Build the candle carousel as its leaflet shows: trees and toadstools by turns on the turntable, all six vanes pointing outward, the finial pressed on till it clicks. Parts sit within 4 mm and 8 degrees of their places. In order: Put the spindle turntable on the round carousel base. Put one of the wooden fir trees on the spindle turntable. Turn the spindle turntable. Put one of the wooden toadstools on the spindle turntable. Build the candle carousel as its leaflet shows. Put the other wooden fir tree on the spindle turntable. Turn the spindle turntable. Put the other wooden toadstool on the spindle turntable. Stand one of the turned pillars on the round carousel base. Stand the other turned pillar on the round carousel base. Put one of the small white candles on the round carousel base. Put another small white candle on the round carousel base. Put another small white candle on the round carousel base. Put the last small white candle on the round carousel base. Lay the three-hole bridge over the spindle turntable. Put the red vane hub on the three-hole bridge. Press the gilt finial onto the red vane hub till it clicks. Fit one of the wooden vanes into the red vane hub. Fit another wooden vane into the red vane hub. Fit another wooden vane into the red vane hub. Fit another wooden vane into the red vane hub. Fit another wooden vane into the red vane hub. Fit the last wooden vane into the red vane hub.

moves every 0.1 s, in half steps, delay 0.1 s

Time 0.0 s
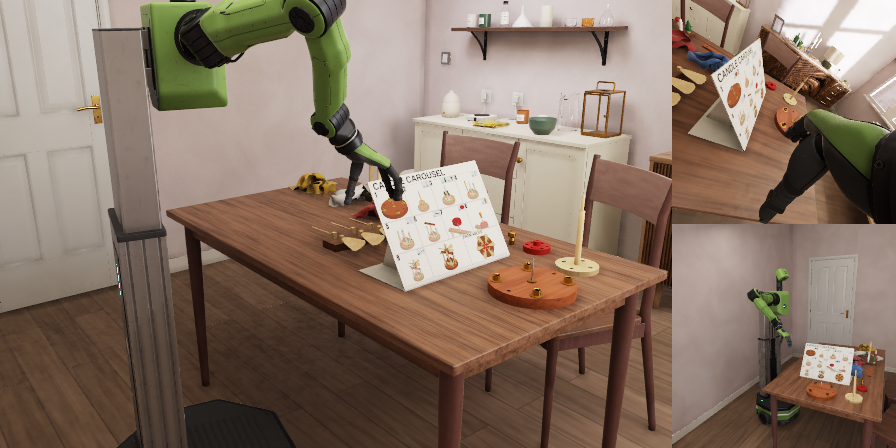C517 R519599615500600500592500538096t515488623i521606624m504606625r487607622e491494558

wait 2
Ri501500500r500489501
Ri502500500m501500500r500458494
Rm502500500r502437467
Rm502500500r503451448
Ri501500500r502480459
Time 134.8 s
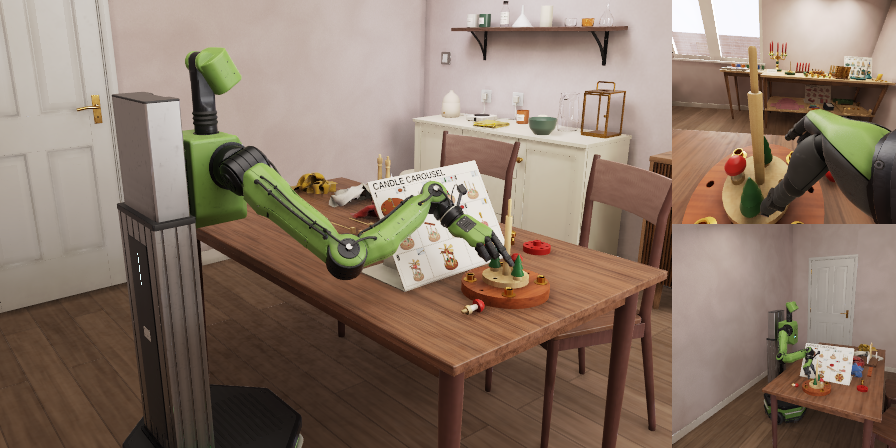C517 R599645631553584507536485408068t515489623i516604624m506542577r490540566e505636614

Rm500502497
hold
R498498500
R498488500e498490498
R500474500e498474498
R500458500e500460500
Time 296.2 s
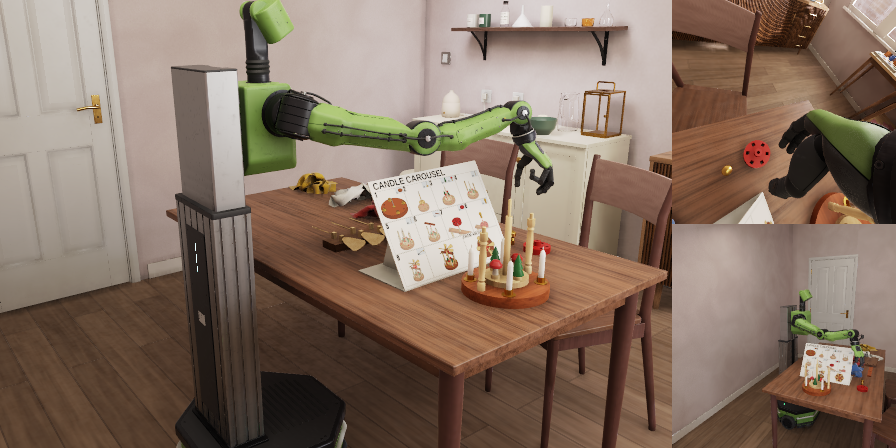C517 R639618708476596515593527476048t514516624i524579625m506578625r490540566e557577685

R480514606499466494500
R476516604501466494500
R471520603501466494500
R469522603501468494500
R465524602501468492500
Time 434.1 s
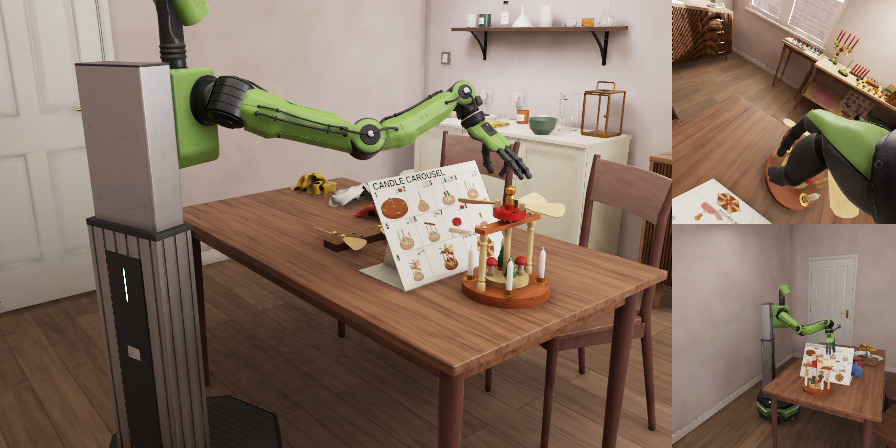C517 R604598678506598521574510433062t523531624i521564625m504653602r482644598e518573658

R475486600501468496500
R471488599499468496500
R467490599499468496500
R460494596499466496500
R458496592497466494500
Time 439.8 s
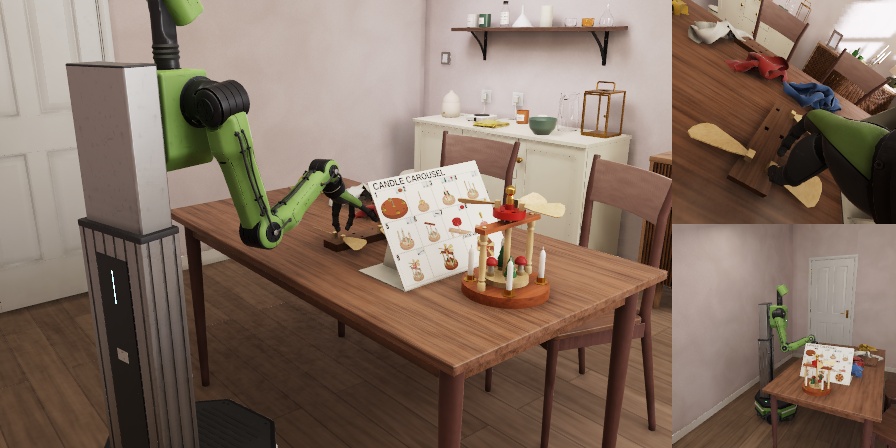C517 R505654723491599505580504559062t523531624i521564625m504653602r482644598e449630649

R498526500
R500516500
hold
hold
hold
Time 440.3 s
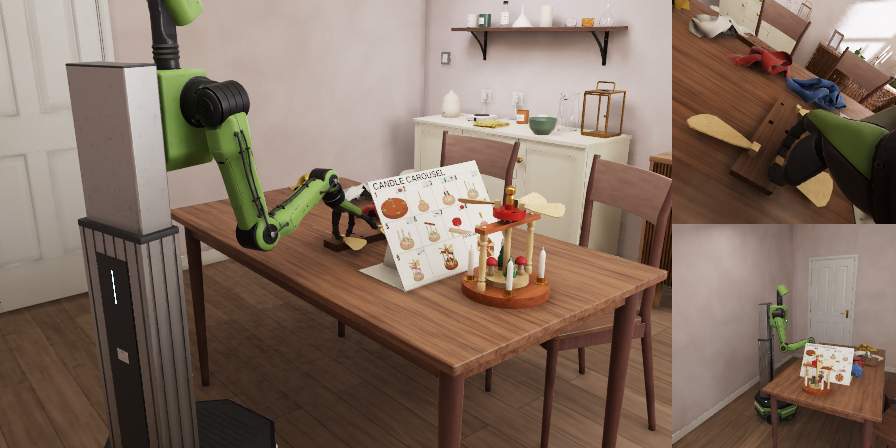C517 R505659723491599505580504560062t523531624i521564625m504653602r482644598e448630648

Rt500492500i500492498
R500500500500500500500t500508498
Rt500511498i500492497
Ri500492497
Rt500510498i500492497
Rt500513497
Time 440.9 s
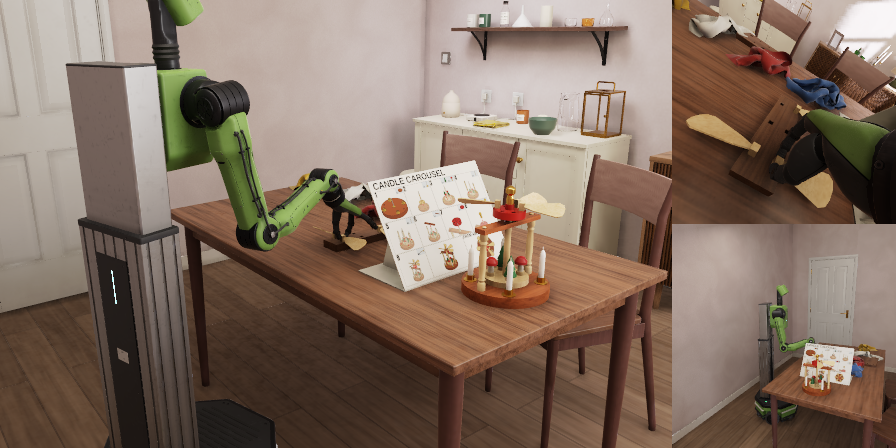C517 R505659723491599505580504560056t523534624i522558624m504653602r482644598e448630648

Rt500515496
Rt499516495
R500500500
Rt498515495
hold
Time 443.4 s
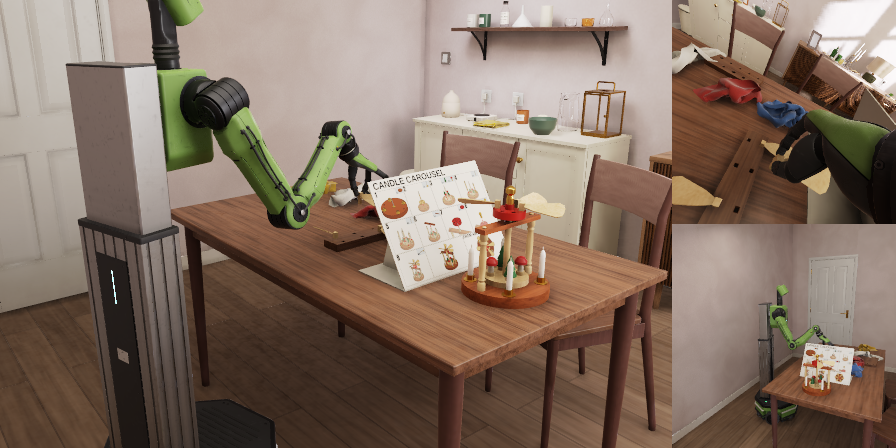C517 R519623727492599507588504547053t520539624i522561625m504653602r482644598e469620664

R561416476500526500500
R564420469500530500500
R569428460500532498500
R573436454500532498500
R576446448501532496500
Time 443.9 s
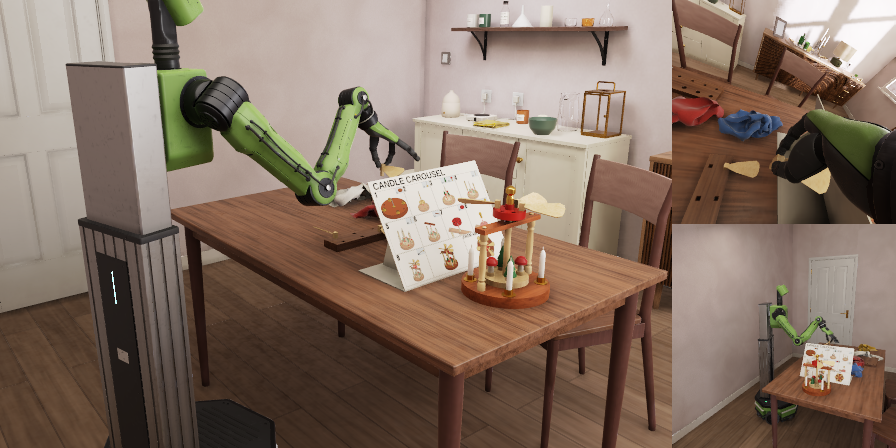C517 R536601721494599509597504523053t520539624i522561625m504653602r482644598e487606668

R579454441501532494500
R576466435499534496500
R571476430500534498500
R565484429500536500500
R559492428500536500500
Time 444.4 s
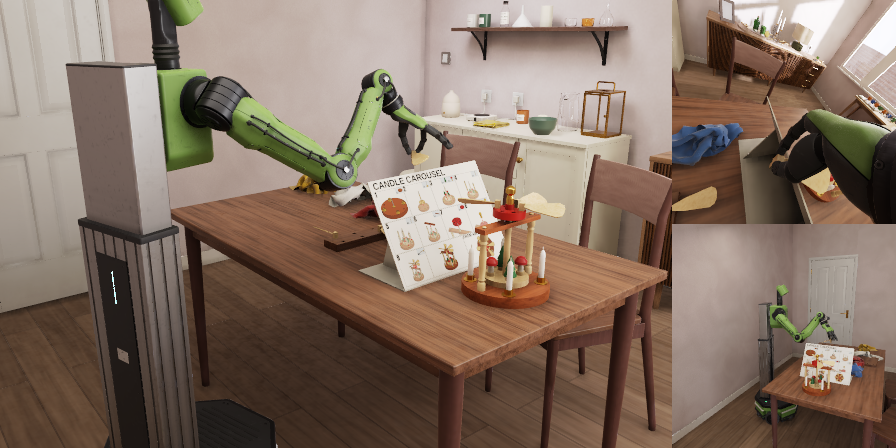C517 R556590706499599511600501493053t520539624i522561625m504653602r482644598e500594661

R552496424500536500500
R548500425500536500500
R545502425500536502500
R540504424500534502500
R538504422500534500500
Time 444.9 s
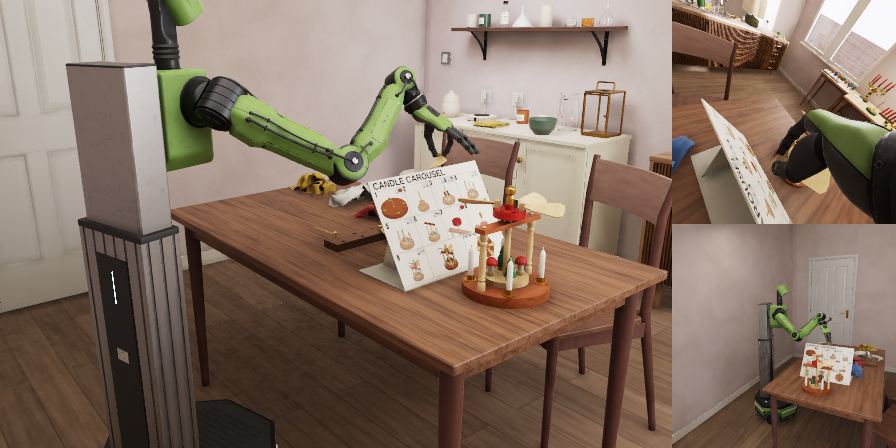C517 R571589687501599511592503460053t520539624i522561625m504653602r482644598e507588651

R538506420500536500500
R538506418500536500500
R537506414500536500500
R536504408500536500500
R536506404500534500500
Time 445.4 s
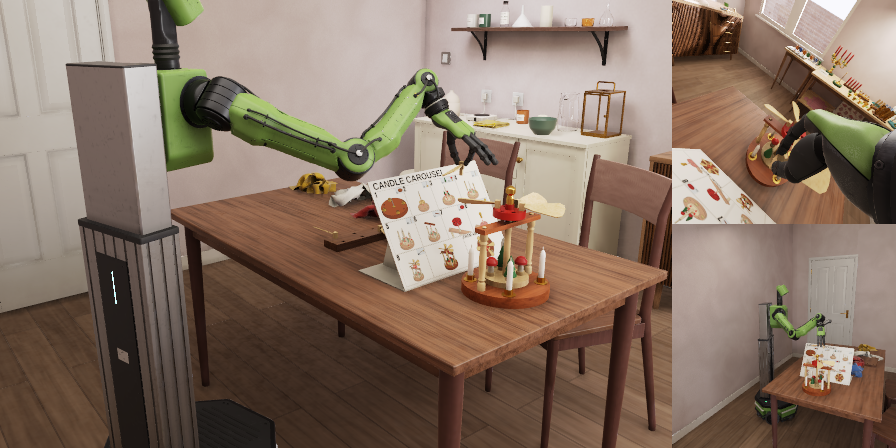C517 R582591666504599511574504433053t520539624i522561625m504653602r482644598e510582641

R535508402498534498500
R535510402500532498500
R536514406500526498500
R533520417500518498500
R528530438500512498500
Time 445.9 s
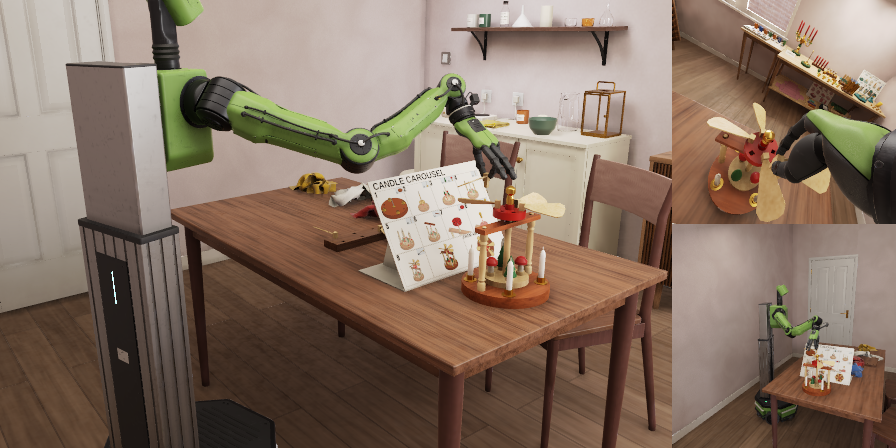C517 R594594638507599509550504413053t520539624i522561625m504653602r482644598e513574631

R523540459
R515540480500502498500
R507532493500502498500
R502518500
hold
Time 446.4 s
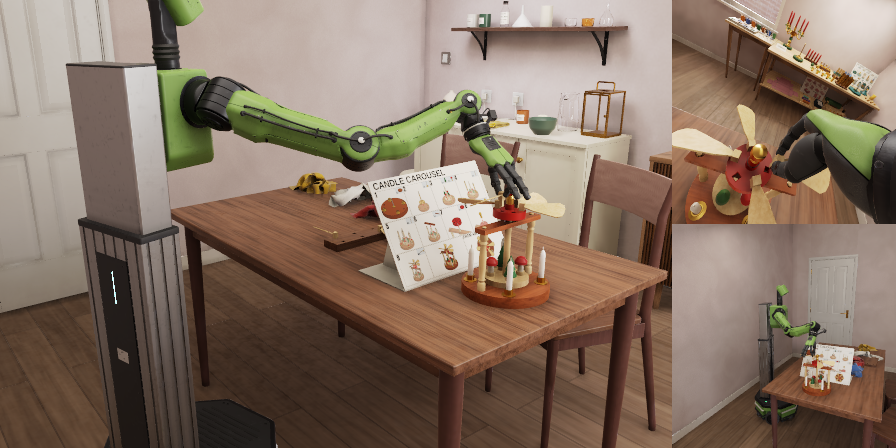C517 R598602630508599509545504411053t520539624i522561625m504653602r482644598e513574630

R498500500500500500500
hold
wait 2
R498500500500502500500
R498502500500504498500
R498504502499506496500
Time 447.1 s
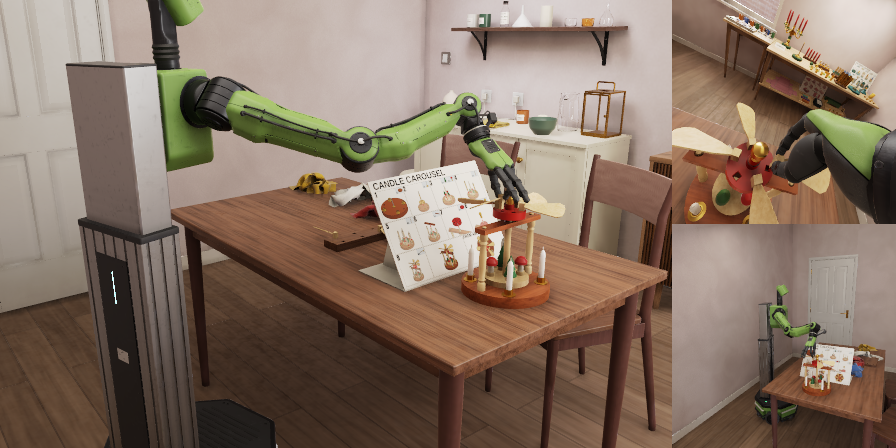C517 R598603630509599508544504410053t520539624i522561625m504653602r482644598e513574630

R499506504501506496500
R499506504
R498508502500502500500
R498508500
R500508500
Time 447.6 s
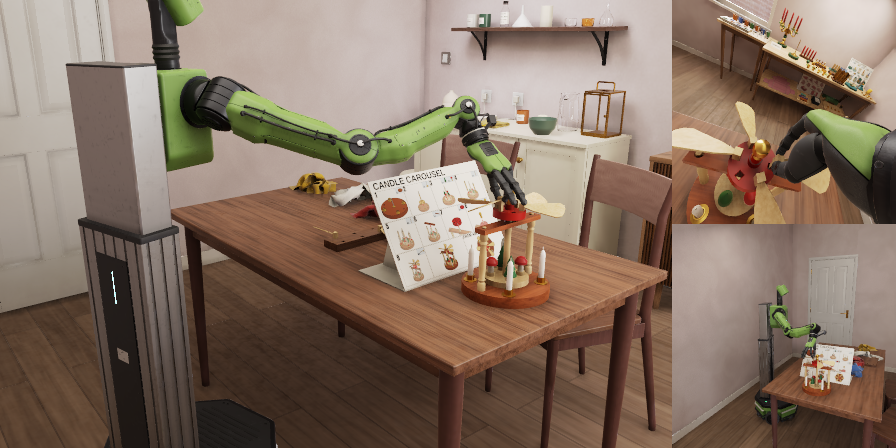C517 R598605631511599509541503409053t520539624i522561625m504653602r482644598e512576630

R502506500498496502500
R504504497497486506500
R508500497495480507500
R508500497493478507500
R506504497495482505500
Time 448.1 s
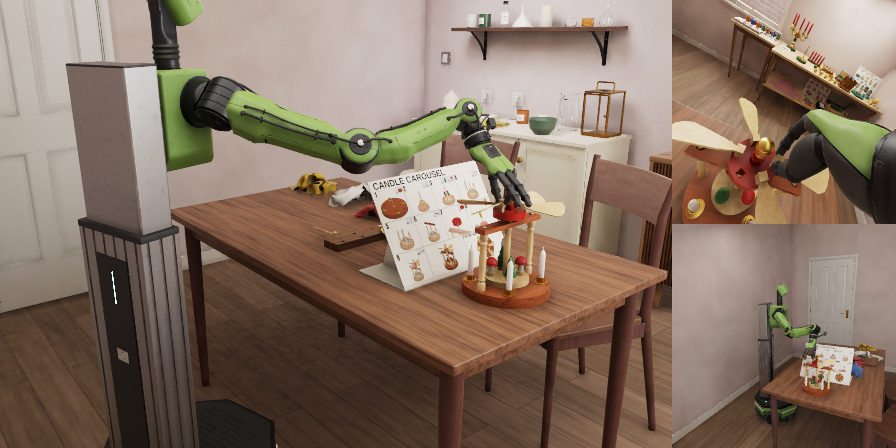C517 R599607630506600507550502414053t520539624i522561625m504653602r482644598e513575630

R502508498
R500510500
R500510500500500500500
R500510500
R498512500
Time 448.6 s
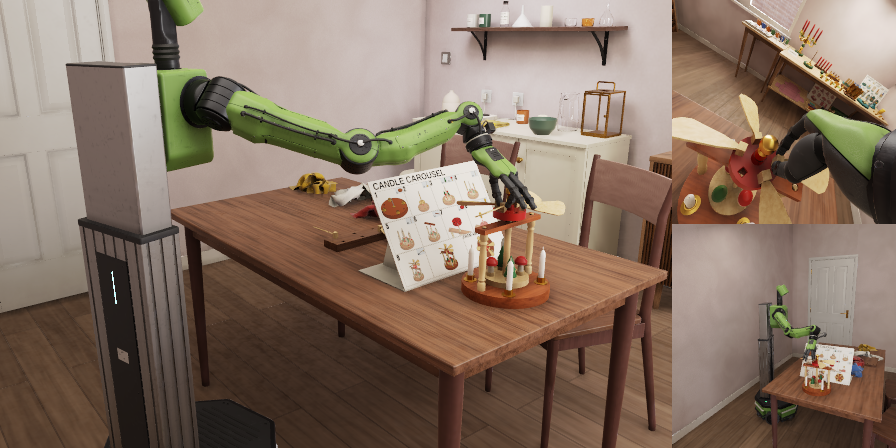C517 R600609630504600505555502417053t520539624i522561625m504653602r482644598e513575630

R498510500
hold
R500504502500498502500
hold
hold
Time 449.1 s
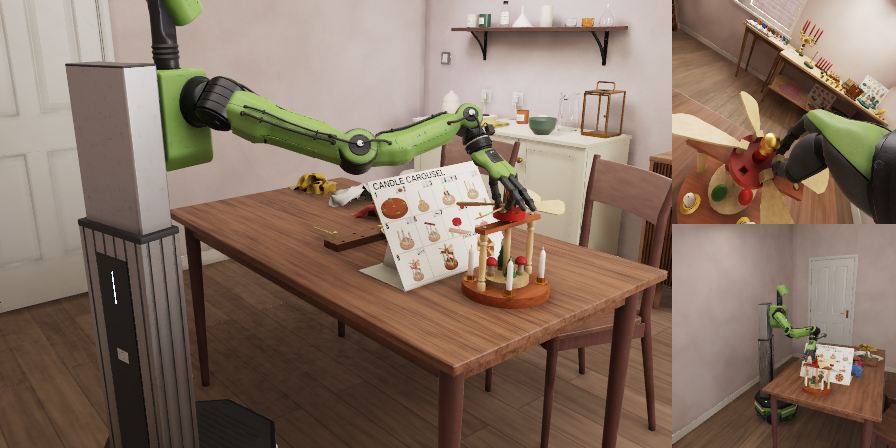C517 R599610630504600505556502417053t520539624i522561625m504653602r482644598e512576630

hold
R498506502502506498500
R496506503503514496500
R495506505505520493500
R495506507507522491500
R495506507509526489500
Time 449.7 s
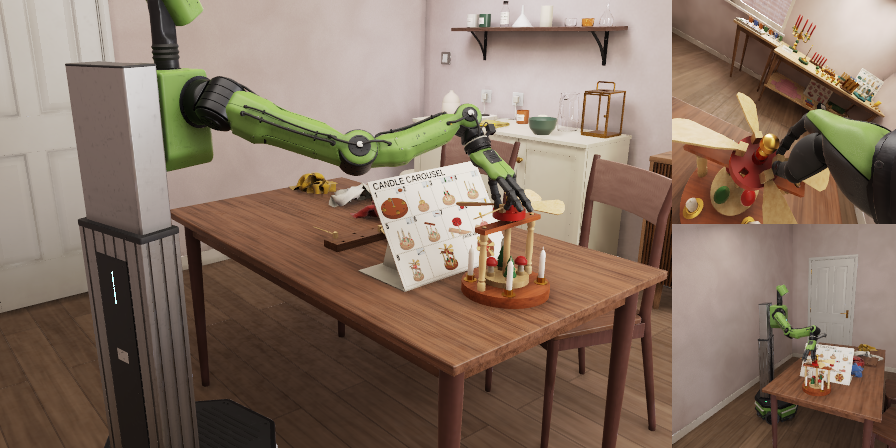C517 R599610631508599507549502413053t520539624i522561625m504653602r482644598e512576630

R493506507509528489500
R493506509508528487500
R493506509508528485500
R493506509508528483500
R493506509508526483500
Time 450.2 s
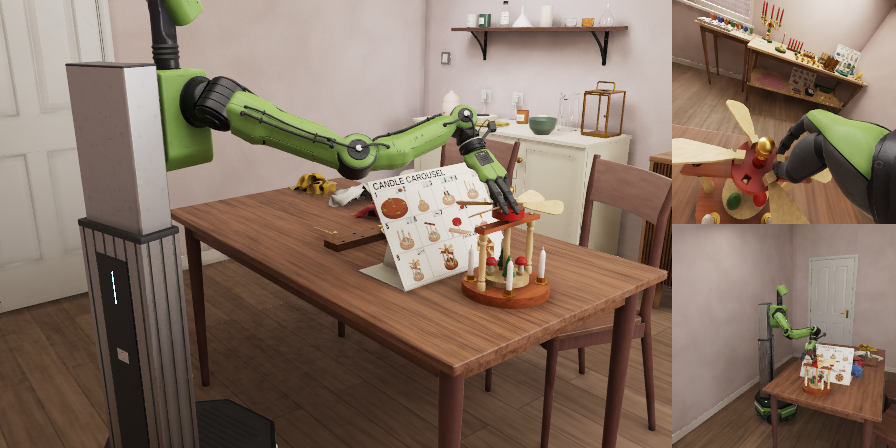C517 R598610632524597511524505403053t519539624i523561625m504653602r482644598e511580629

R493506509508524481500
R495506509507524477500
R495508509505520475500
R495508507505516475500
R497508506505514477500
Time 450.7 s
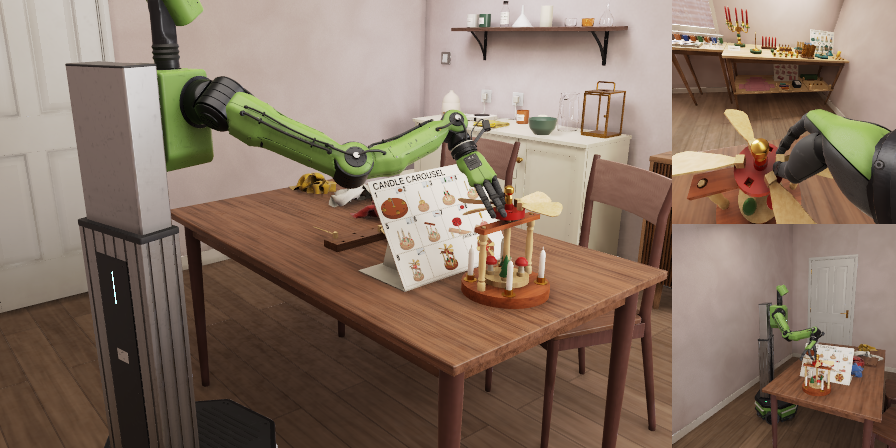C517 R597610634543590509506507400053t518539624i523561625m504653602r482644598e509584627

R499508504505510479500
R499506504504506483500
R499506504502504488500
R498506502
hold
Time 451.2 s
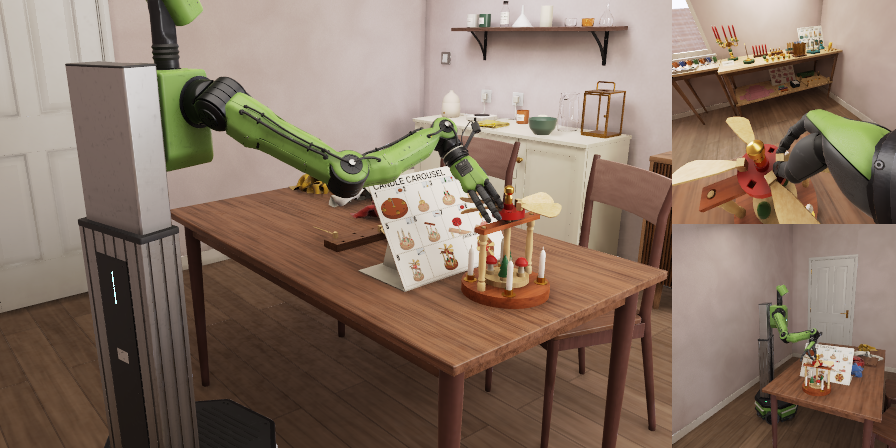C517 R597611635559580508500510401053t518539624i523561625m504653602r482644598e506588622

R500504502
hold
Rt505492500i500503500
Rt508492500i500504500
Rt508493499i500504500
Rt504494500
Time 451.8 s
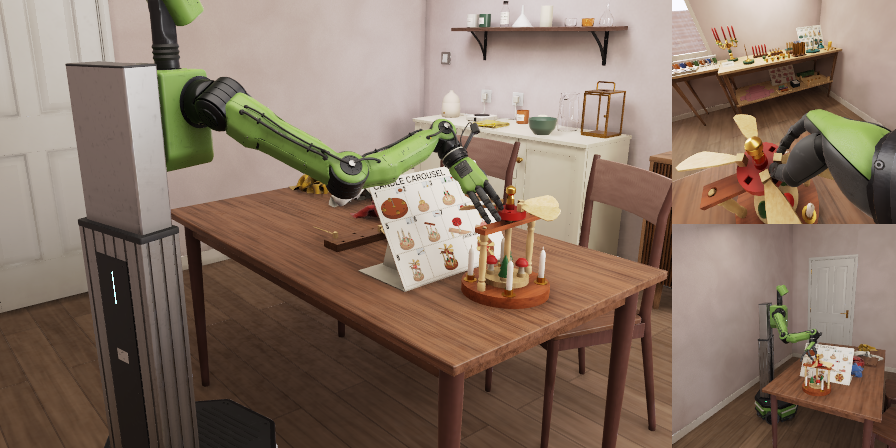C517 R597612635559580508500510401061t526533623i523565625m504653602r482644598e506588623

Rt498498500i500499500
Rt496501501
hold
Rt499501500
Ri499499500
hold
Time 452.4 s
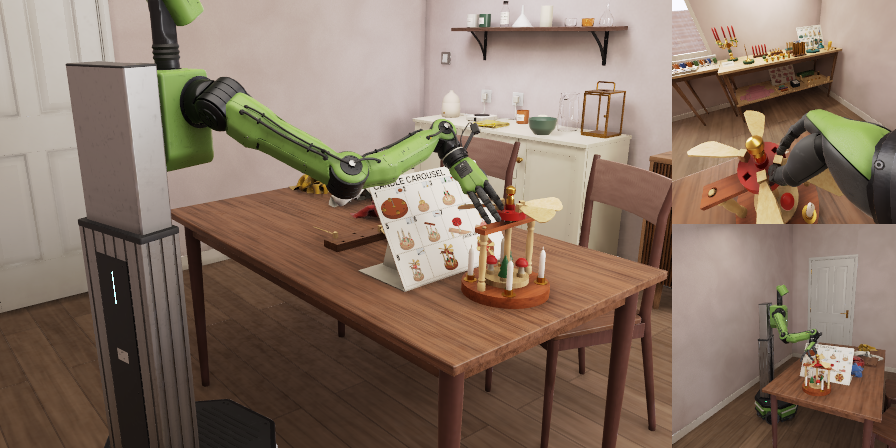C517 R597611635559580508500510401061t523532623i522564625m504653602r482644598e506588623

hold
R500488500i499500501
R500474500500500502500
R498456502
R495444507500498502500
R481442527497490506500
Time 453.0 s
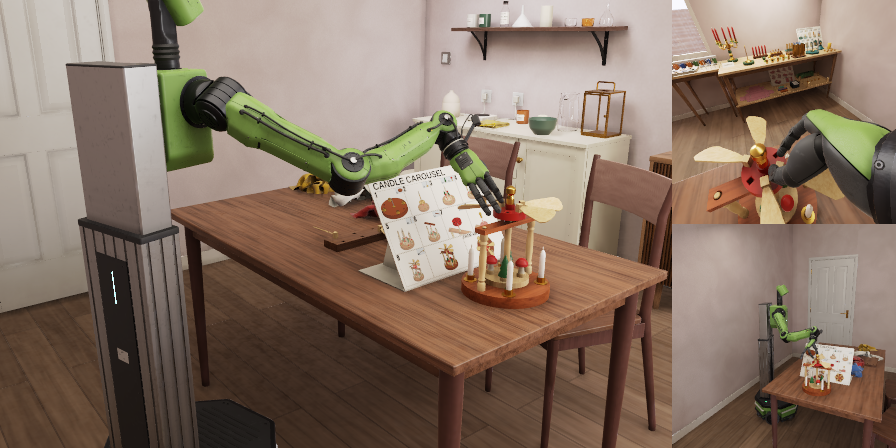C517 R597605635558581508500510401061t523532623i521564626m504653602r482644598e507586623

R466448549495482511500
R452468567496476515500t500499500
R448484578494472517500
R452494581496468513500
R462496578497464506500
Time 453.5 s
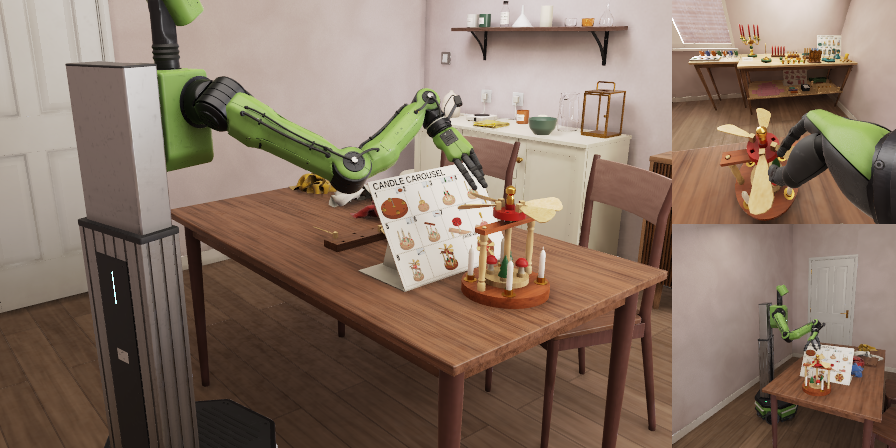C517 R586596651546587515518507402062t523531623i521563626m504653602r482644598e508586627

R466498577497464504500
R466498577499464504500
R464498575498464502500
R461498574498464500500
R459498572498464500500
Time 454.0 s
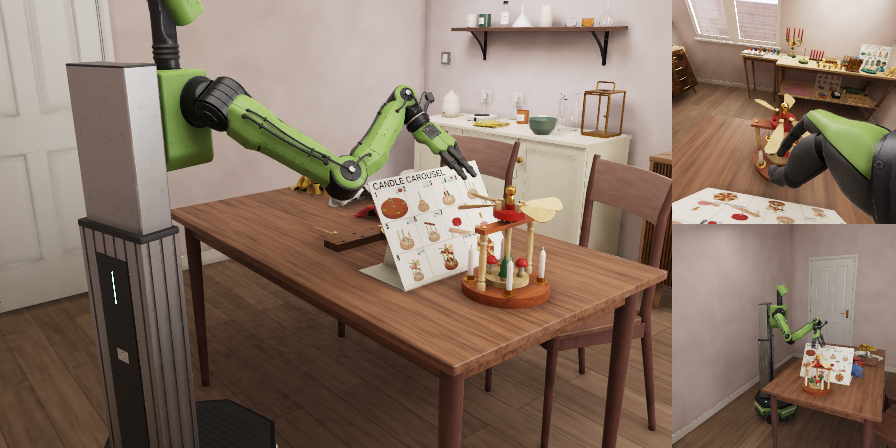C517 R576595671537589526549505413062t523531623i521563626m504653602r482644598e505592633

R457500570496464503500
R454500567496464501500
R452500565496464501500
R450500563496464501500
R448502561496464501500
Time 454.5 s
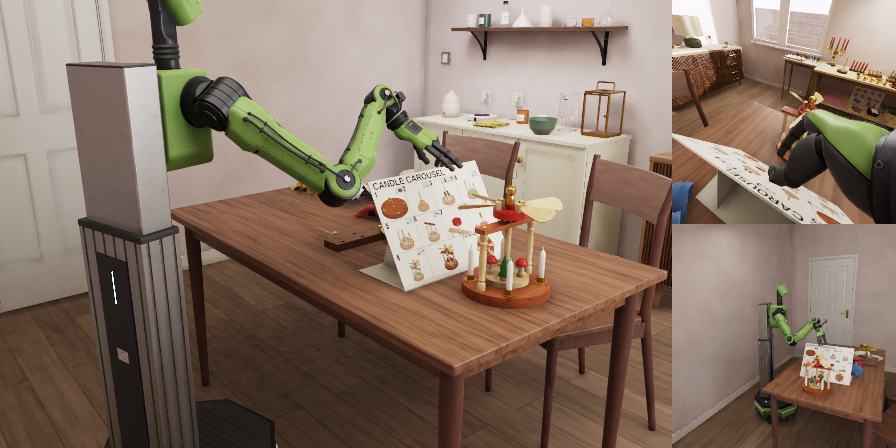C517 R561595690525591534577502436062t523531623i521563626m504653602r482644598e500600642

R445502558494464501500
R445504554494464499500
R442506552494464499500
R442508550494464501500
R442510546494464501500
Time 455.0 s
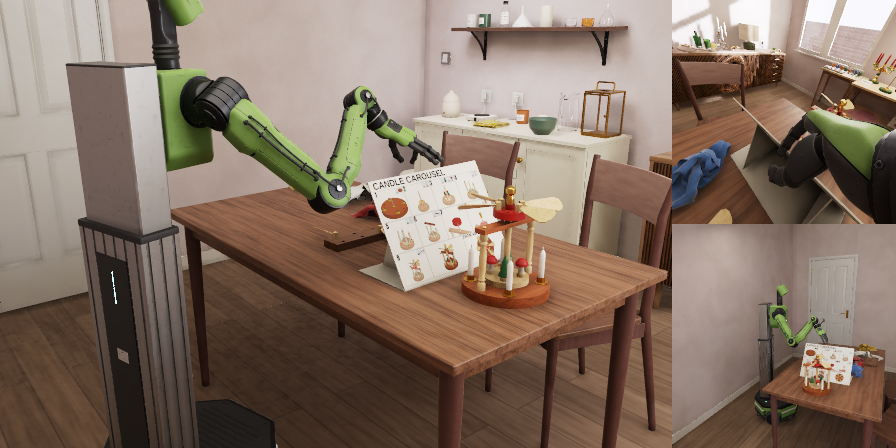C517 R548596702515592536593499462062t523531623i521563626m504653602r482644598e495605647

R441512542492464501500
R441516540492466501500
R440522536490466501500
R440528534490466503500
R442532532489466506500
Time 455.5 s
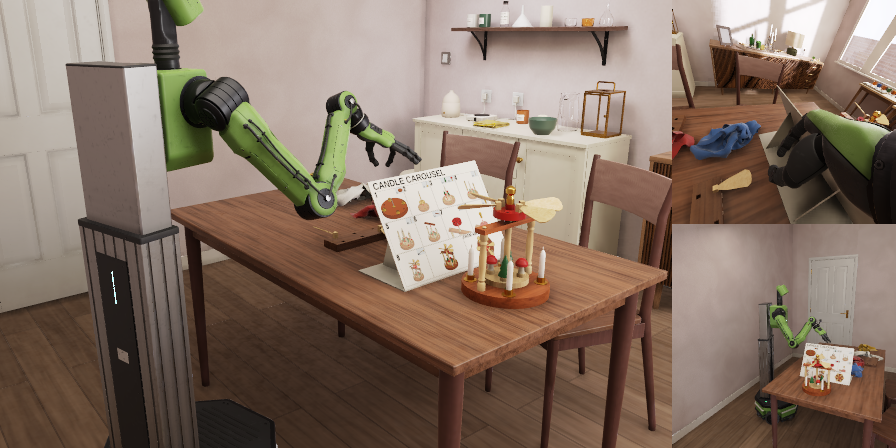C517 R531601712504595531600498494062t523531623i521563626m504653602r482644598e486612654

R441538528487466506500
R443542526487466506500
R445546528489468506500
R450550531492468503500
R455558538494466501500
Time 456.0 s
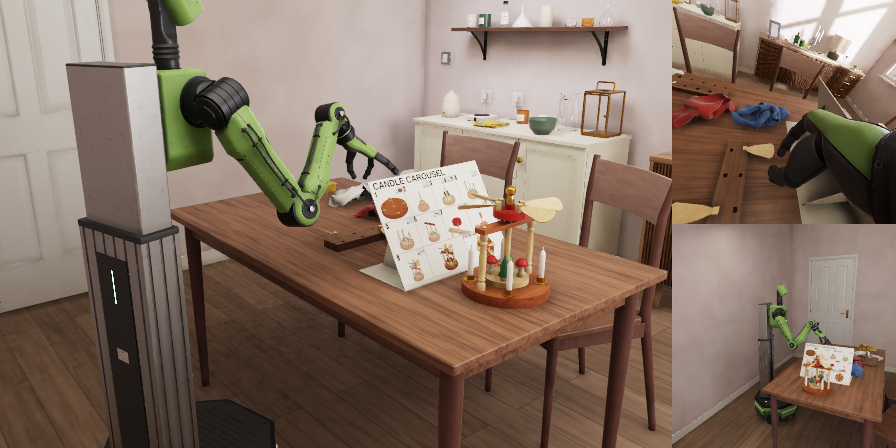C517 R516612718491598519597504525062t523531623i521563626m504653602r482644598e474619660

R457566544498464498500
R459578544498466498500
R459588540500470498500
R462590531500476500500
R467588523500482500500
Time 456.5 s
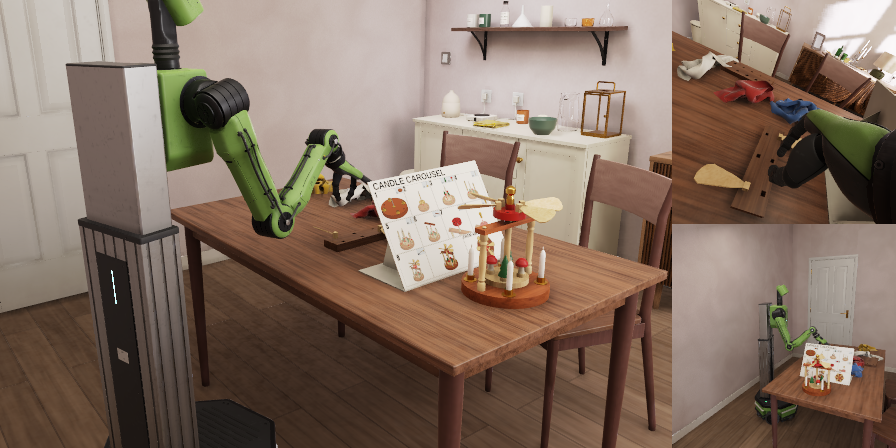C517 R505632729488598513585504553062t523531623i521563626m504653602r482644598e457626660

R474580516500486500500
R481568511500492500500
R489552506500496502500
R494536501
R498518500500500500500
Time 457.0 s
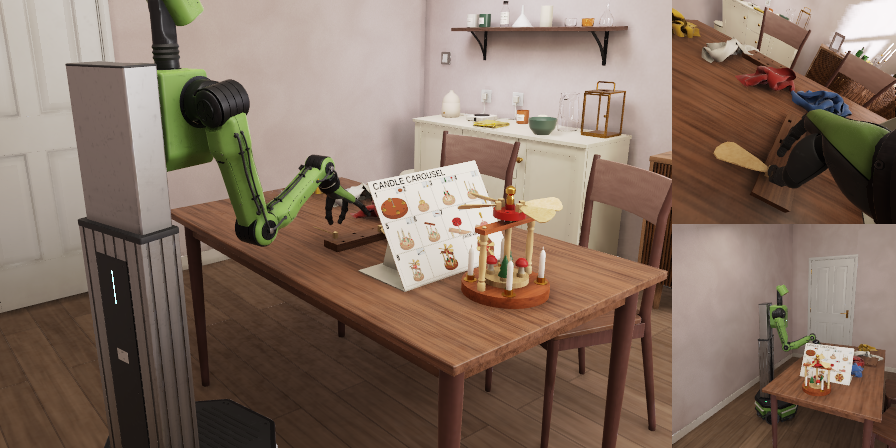C517 R500650731486598511580505560062t523531623i521563626m504653602r482644598e447629656

R500506500
hold
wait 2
R500508498
R498518498
R498526498
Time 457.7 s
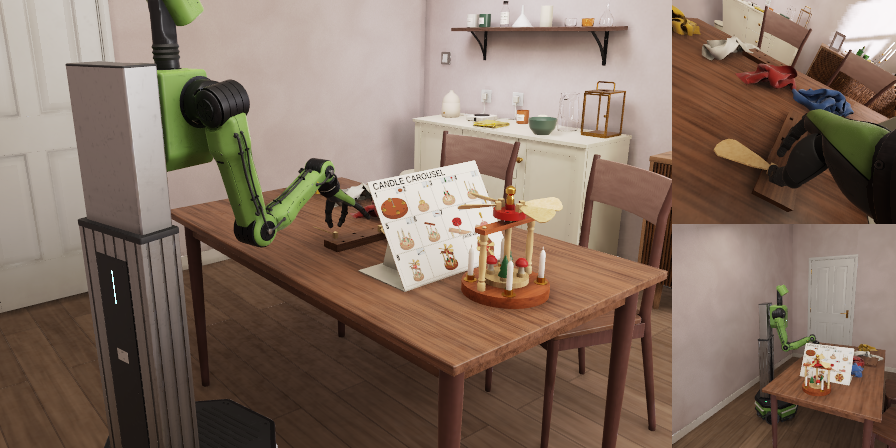C517 R499653731486598511580505560062t523531623i521563626m504653602r482644598e445630655

R500526498
R500522500
R500516500
R500508500
hold
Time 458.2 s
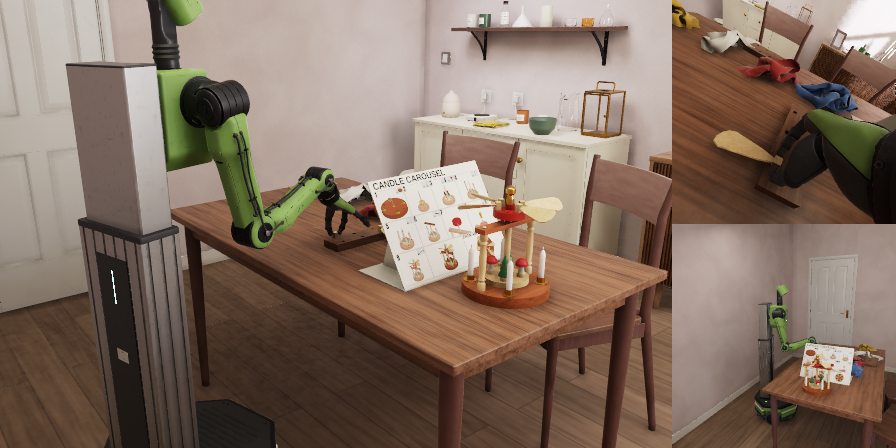C517 R499658731486598511580505560062t523531623i521563626m504653602r482644598e444630654

R500500500
hold
Rt500488501i500496500
Rt500506500i500491498
Rt500511499
Ri500492497
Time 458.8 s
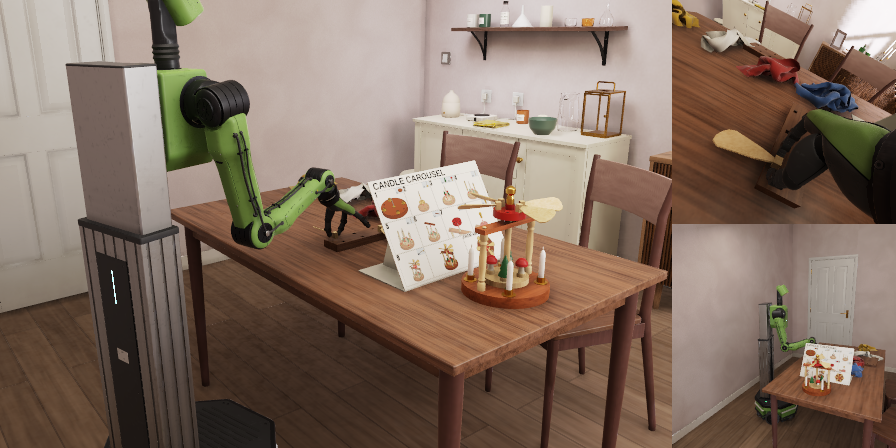C517 R499659731486598511580505560061t523530624i521558625m504653602r482644598e444630654

Rt500509498i500492497
Rt500510497
Rt501510497
hold
Rt502509498
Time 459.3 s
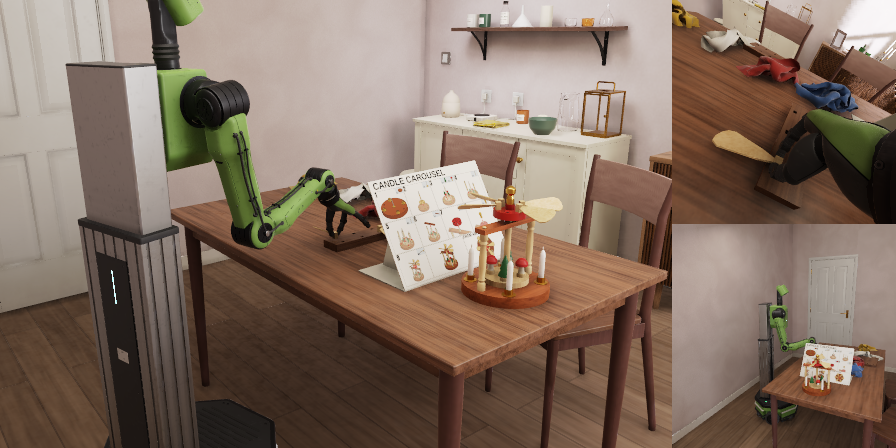C517 R499659731486598511580505560055t523535624i522558625m504653602r482644598e444630654

hold
hold
hold
R500490500
R500478500
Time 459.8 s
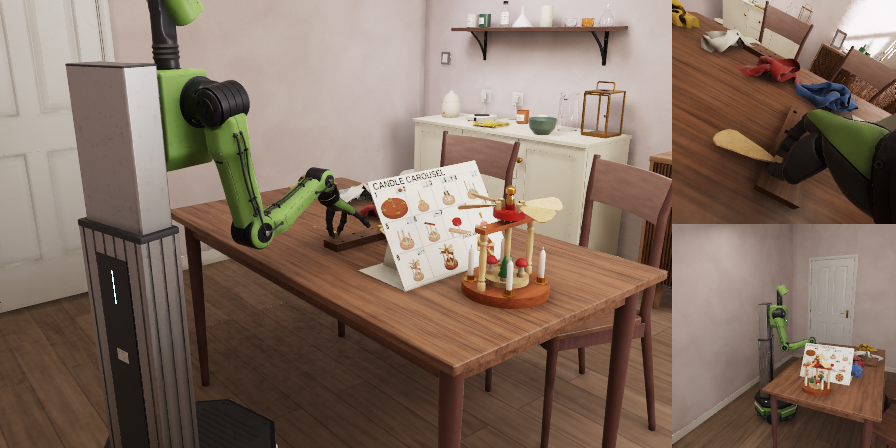C517 R499659731486598511580505560055t524535624i522558625m504653602r482644598e444630654

R500470500
R500470500
R500480502
R500492500
hold
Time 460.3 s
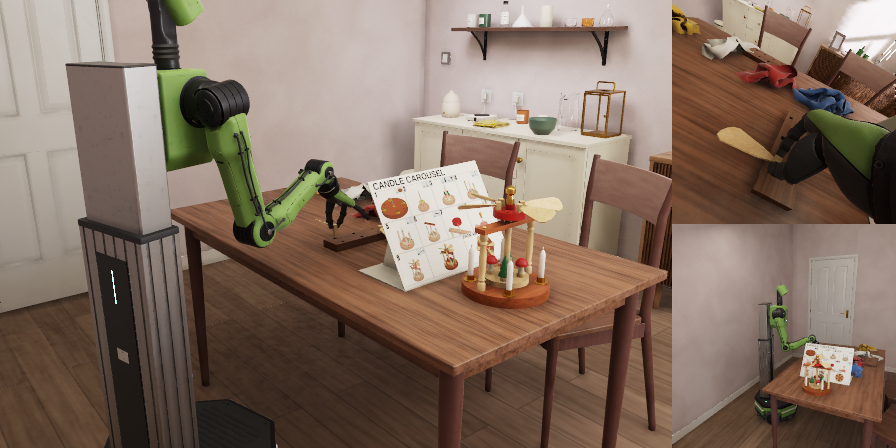C517 R499652731486598512580505560055t525535624i522558625m504653602r482644598e446630655

R500500500
hold
hold
R506484499
R514466496498502498500
R526450495498506498500
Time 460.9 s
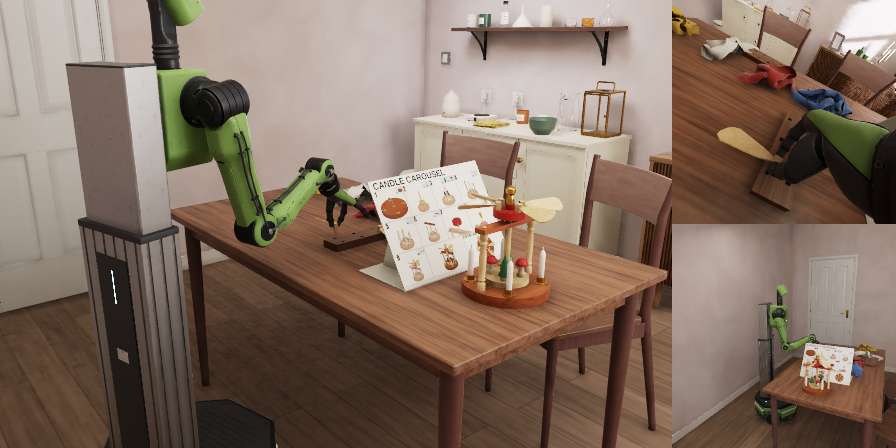C517 R500650731486598511580504560055t525535624i522558625m504653602r482644598e446630655

R537442493498512500500
R549432487498516500500
R556426482498520498500
R562422478498524498500
R565420475496526501500
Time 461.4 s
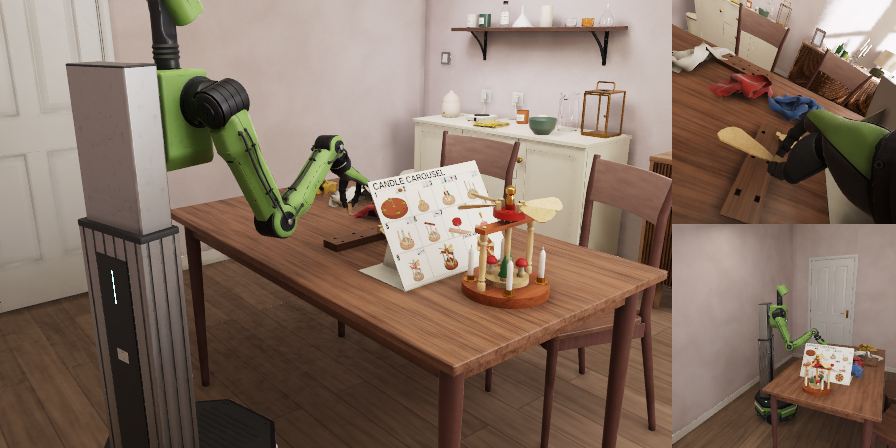C517 R512633728489599511588505548055t525535624i522558625m504653602r482644598e459625659

R567420473496528501500
R566422469498530498500
R568424465498530498500
R567426461496530499500
R569430460496530501500
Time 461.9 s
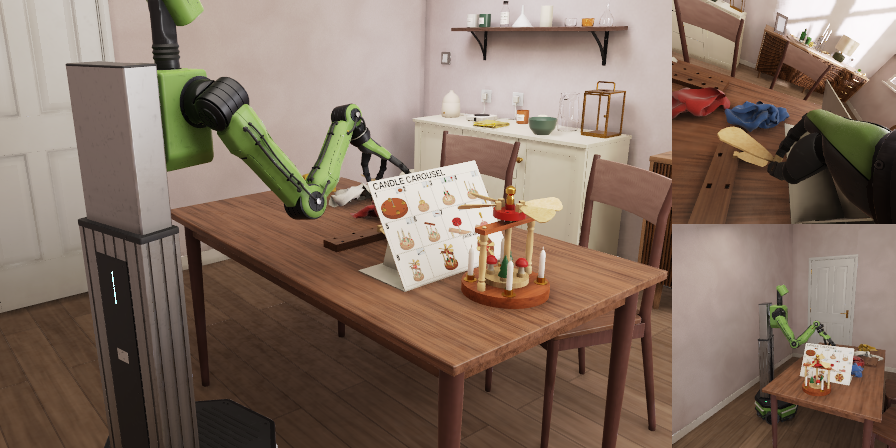C517 R530612720492599512597505523055t525535624i522558625m504653602r482644598e479615663

R571432458498530498500
R575436460497526496500
R579440459497524496500
R583448455498524498500
R584458448496524501500
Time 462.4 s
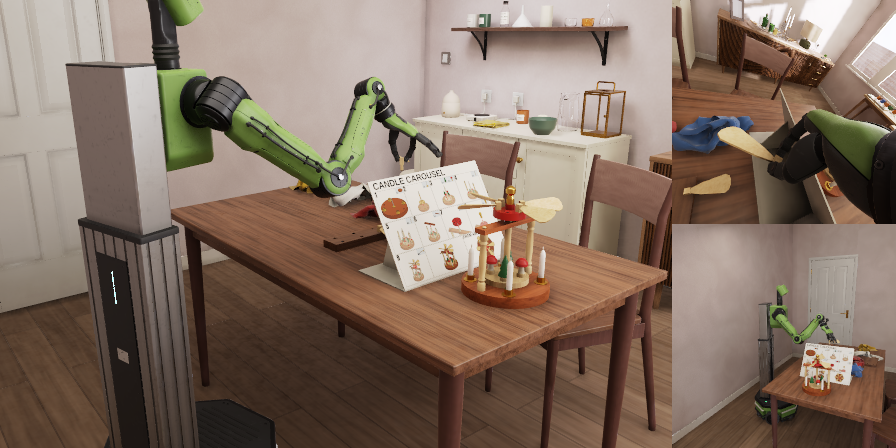C517 R550595710496599511600504498055t525535624i522558625m504653602r482644598e495600663

R586470446496522503500
R587478444496520503500
R589486442496518501500
R589492440498516500500
R587500438498514498500
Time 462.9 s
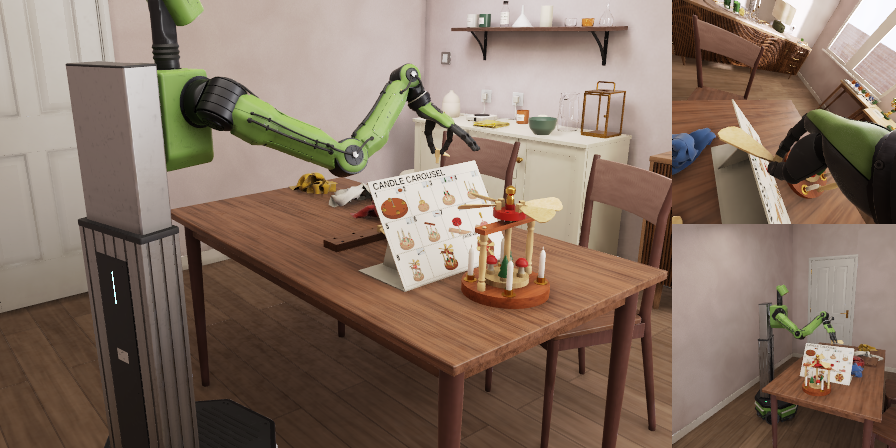C517 R576589694495600508597507477055t525535624i522558625m504653602r482644598e508582658

R582508435498512498500
R577514429498510498500
R573516424498510500500
R566518421498508500500
R560522417498506498500
